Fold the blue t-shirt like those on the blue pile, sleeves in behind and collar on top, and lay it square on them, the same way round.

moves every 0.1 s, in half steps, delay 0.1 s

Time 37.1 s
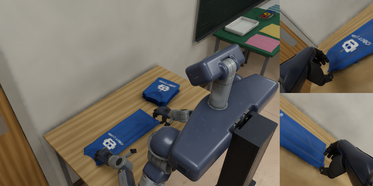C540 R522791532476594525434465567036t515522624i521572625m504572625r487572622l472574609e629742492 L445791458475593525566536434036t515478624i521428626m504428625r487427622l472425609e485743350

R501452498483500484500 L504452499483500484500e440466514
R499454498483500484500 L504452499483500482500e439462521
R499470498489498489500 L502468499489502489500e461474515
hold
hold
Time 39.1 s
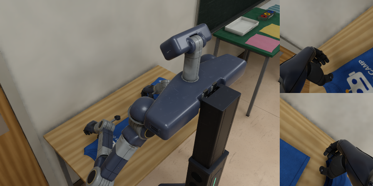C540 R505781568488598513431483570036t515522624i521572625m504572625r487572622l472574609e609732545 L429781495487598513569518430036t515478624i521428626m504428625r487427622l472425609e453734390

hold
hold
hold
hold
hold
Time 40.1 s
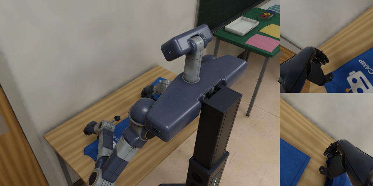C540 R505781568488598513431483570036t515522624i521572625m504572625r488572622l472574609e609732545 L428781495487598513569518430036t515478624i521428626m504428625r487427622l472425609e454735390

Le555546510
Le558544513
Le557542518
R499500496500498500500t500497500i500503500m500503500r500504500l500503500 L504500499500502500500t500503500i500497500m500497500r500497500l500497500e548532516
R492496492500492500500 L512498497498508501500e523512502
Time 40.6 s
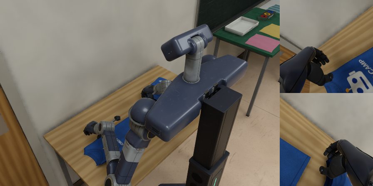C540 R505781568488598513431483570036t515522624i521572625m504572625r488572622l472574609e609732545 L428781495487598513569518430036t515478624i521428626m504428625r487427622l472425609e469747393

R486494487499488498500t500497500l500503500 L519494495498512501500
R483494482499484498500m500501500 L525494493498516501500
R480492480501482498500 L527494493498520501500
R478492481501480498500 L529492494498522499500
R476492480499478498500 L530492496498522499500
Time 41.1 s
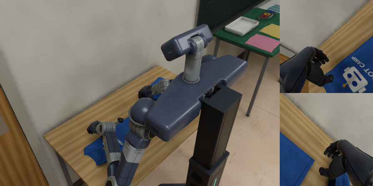C540 R501780564488599511422484561042t515518624i521575625m504575625r487576622l472578609e606729549 L434780494488598513560517422041t515481624i521425626m504425626r487424622l472422609e470745390

R473492478499478498500 L532490497498524501500
R472490474499476496500 L534490497498526501500
R470488473499474496500 L534490497496528499500
R470488473499472498500e468462536 L534490497496528499500
R467490472499472498500e464458537 L535490499496530499500
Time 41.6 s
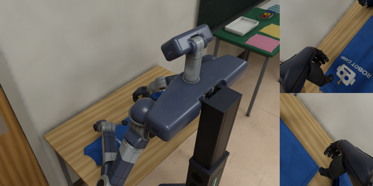C540 R492777557489599508409487539042t515518624i521575625m504575625r487576622l472578609e600722557 L443778493492599512537514408041t515481624i521425626m504425626r487424622l472422609e463738385

R467490472499472496500 L537488500496530499500
R467490470499470496500 L537488500496532499500
R467490470501468498500 L537488500498532499500
R465488470501468498500 L537488500498532501500
R465488470499468496500 L537488500496534501500
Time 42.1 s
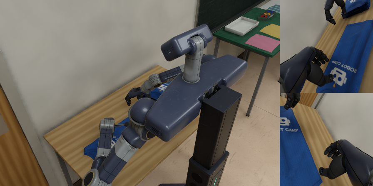C540 R483775549491599505401490511042t515518624i521575625m504575625r487576622l472578609e588710566 L453775493495599510508510401041t515481624i521425626m504425626r487424622l472422609e452727384

R464488468499468496500 L536488503496534499500
R464488468499470496500e433442514 L535488505496532499500
R465488470499470496500e436444509 L535490505496532499500
R467488470499470498500e438454502 L534490503496532499500
R467488470499470498500 L534488503496532501500
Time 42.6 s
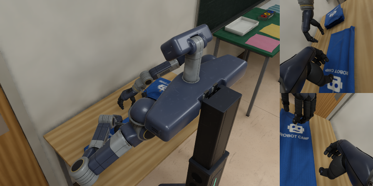C540 R473772542494600503401494484042t515518624i521575625m504575625r487576622l472578609e571695571 L462772495498600507479507402041t515481624i521425626m504425626r487424622l472422609e440716390

R467488472499470496500 L533488506498530501500e471468537
R470488473499472496500 L531490506498530499500e473470538
R469490471499474498500 L529490507496528499500e479482539
R472490472499474498500 L527490507496526499500e485492537
R474490474499474498500 L525492508496526501500e485492537
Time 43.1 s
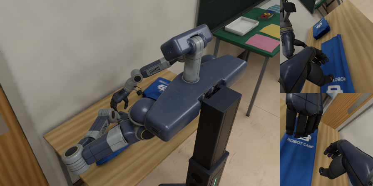C540 R463769533497600501410497456042t515518624i521575625m504575625r487576622l472578609e558693569 L471769496499600504450503414041t515481624i521425626m504425626r487424622l472422609e433708399

R477490477499476498500 L522492506498524501500e489492534
R477492477499478498500 L521492507498522499500
R478494479501480498500 L519492507498520499500
R481494482501484498500 L517492508498518501500
R484492486499486498500 L514494507498516501500
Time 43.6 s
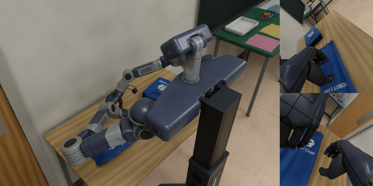C540 R456767528499600501422500438042t515518624i521575625m504575625r487576622l472578609e549698566 L476767499500600501432501426041t515481624i521425626m504425626r487424622l472422609e430706408

R488494487499488498500 L512494507498514501500
R494496493500492500500
L504498499500502500500
R502498499 L501500498
hold
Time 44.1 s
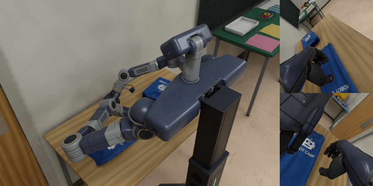C540 R454767526500600500427500432042t515518624i521575625m504575625r487576622l472578609e544699564 L478766500500600500426500432041t515481624i521425626m504425626r487424622l472422609e429706413

R502500499 L502502499
R502510499e496506499 L502510499e499510502
R502526499e496522499 L502524499e499524502
R504540499e498540499 L502538499e501538502
R504548499e499548496 L502550499e502546501
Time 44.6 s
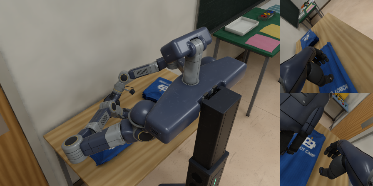C540 R454770526500600500427500432042t515518624i521575625m504575625r487576622l472578609e544701564 L478769500500600500426500432041t515481624i521425626m504425626r487424622l472422609e429709413

R502542499e498542499 L502544499e501542502
R502538499e498540499 L502538499e499540502
R502538499e498544499 L502538499e499542502
R502540499e498546499 L502540499e501544502
R502542499e498544499 L502540499e501544502
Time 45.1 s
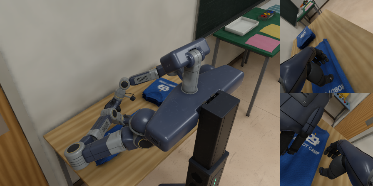C540 R454782525500600500427500432042t515518624i521575625m504575625r487576622l472578609e544713564 L478782500500600500427500432041t515481624i521425626m504425626r487424622l472422609e429720413

R504540499e498544499 L502540499e501544502
R502532499e498538501 L502534499e499538502
R502518499e498526501 L502520499e497526503
hold
hold
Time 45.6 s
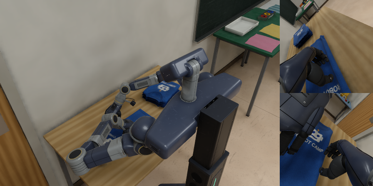C540 R454792526500600500427500432042t515518624i521575625m504575625r487576622l472578609e544723564 L478792500500600500427500432041t515481624i521425626m504425626r487424622l472422609e429731413

hold
hold
L502500499
R502506499 L502506499
R504520499 L504520499
R503530497 L504530499
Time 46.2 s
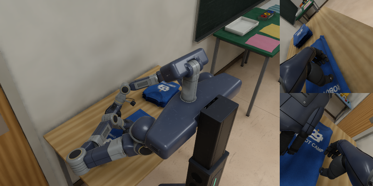C540 R454792526500600500427500432042t515518624i521575625m504575625r487576622l472578609e544724564 L478792500500600500426500432041t515481624i521425626m504425626r487424622l472422609e429731413

R503532497 L502530499
R502528499 L501528498
R502522499 L502524499
R502518499 L502518499
R502512499 L502512499
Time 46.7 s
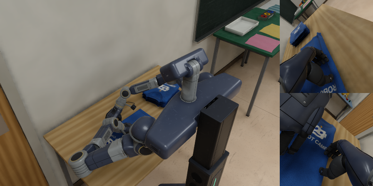C540 R454799525500600500427500432042t515518624i521575625m504575625r487576622l472578609e544729562 L478799500500600500427500432041t515481624i521425626m504425626r487424622l472422609e430736413

R502506499 L502508499
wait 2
R502500499
hold
R502502499 L500500500
R502506499 L500504500
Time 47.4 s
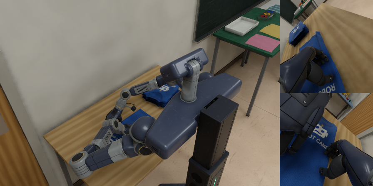C540 R454802525500600500427500432042t515518624i521575625m504575625r487576622l472578609e544731562 L478802500500600500427500432041t515481624i521425626m504425625r487424622l472422609e431737413

R502508499 L502504499
R502506499
L502502499
R502506499m500501500
L502502499i500499500
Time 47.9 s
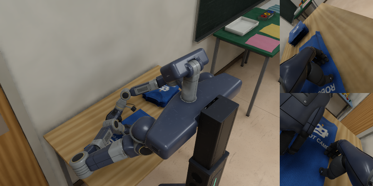C540 R454803525500600500427500432042t515518624i521575625m504575625r487576622l472578609e544731562 L478802500500600500427500432041t515481624i521425626m504425625r487424622l472422609e431737413

Ri500501500 L502504499
Lm500499500
Lt500501501
hold
Ri499501500
Rm500502501 L501502498t501501500i500498500
hold
R502506499i500501500
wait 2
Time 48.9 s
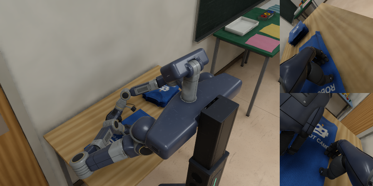C540 R454803525500600500427500432042t515518624i521575625m504575625r487576622l472578609e544731562 L478803500500600500427500432042t515482625i521425625m504425625r487424622l472422609e431737413

hold
Rt500505500i500496500m500496500r500494500l500494500 Lt500495500i500504500m500504500r500506500l500505500
Rm500495500 Li500505500
Ri500496500m500495500r500494500l500495500 Lt500494500m500505500r500506500l500505500
Rt500505500i500496500m500495500r500494500l500495500 Lt500494500i500505500m500505500r500506500l500505500
Ri500496500m500495500r500494500l500495500 L500504500t500495500i500505500r500506500l500505500
Rt500505500i500496500m500495500r500494500l500495500 Lt500494500i500505500m500505500r500506500l500505500
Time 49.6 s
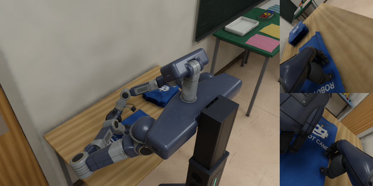C540 R454803525500600500427500432033t515521625i521570625m504569625r487567622l472570609e544731562 L478803500500600500427500432030t515476625i521430625m504431625r487433622l472430609e431737413

Rt500506500i500496500m500495500r500494500l500495500 Lt500494499i500505500m500504500r500506500l500505500
Rt500506500i500496500m500495500r500494500l500495500 Lt500494499i500505500m500504500r500506500l500505500
Rt500506500i500496500m500495500r500494500l500495500 Lt500494500i500505500m500505500r500506499l500505500
R504506499t500507499i500496500m500495500r500494500l501495500 Li500506500r500506499l500505500
Rt501507499i500496500m500495500r500494499l501495500 L499502498t501495500i500506500m500505500r500506500l500505500
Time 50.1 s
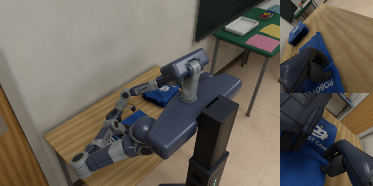C540 R454803525500600500426500432022t514526625i521564625m504562625r487558622l472562609e544731562 L478803500500600500427501432017t514469625i521437626m504437625r487443622l472438609e431737413

Rt501507500i500496500m500495500r500494499l500495500 Lt501493499i500507499m500505500r500505500l501505500
Ri500495500m500494500r500494500l500495500 L501504498t500493499i500507499m500505500r500505500l501505500
Rt500506500i500495500m500494500r500495500l500495500 Lt500493499i500507499m500505500r500506500l500505500
Rt500502499i500495500m500494499r500496500l500495500 Lt500498500i500506500m500505500l500505500
Ri500494500m500493499l500495500 L499504498i500507499m500506500l500505500
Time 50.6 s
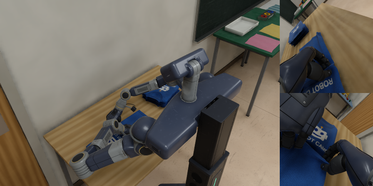C540 R454803525500600500426500432011t514531625i521558626m504556626r487549622l472554609e544731562 L478803500500600501427501432008t514466625i521443626m504443626r487450622l472446609e431737413

Ri500494500m500493499l500496500 Li500502499m500506500l500505500
Ri500493499m500498499 Lm500506499
Ri500493499 Lt501494499i500502499m500503499
Rt501504500i500495499m501497499 Lt502483495i499509497m501504497
Rt502515496i500493497m501494498 L499504498t503472490i499515495m501507496
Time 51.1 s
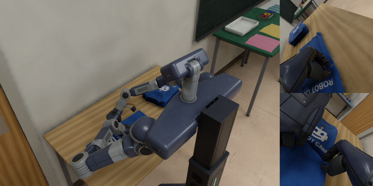C540 R454803525499600500427500432008t514530625i521552626m504553626r487547622l472549609e544731562 L478802500500600501426501432007t515468626i521445626m503447626r487452622l472451609e431737413

Rt503526491i499487494m501491496 Lt504464484i498519492m501510495
Rt504534486i498483492m501489495 Lt504465484
hold
Li496518492
R504508499t503532486m499489495
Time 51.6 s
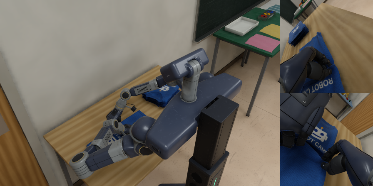C540 R454803525499600500426500432002t516533624i522550625m506551626r487547622l472549609e544731562 L478802500500600500426500432003t516465625i524447626m504448626r487451623l472452609e431737413

Ri497483492m499488494 Li498519492
Rt503533485i497482492
Rm503489495 Lt505466484
Rt504534485i498481491 Lm501510495
Rm502489495
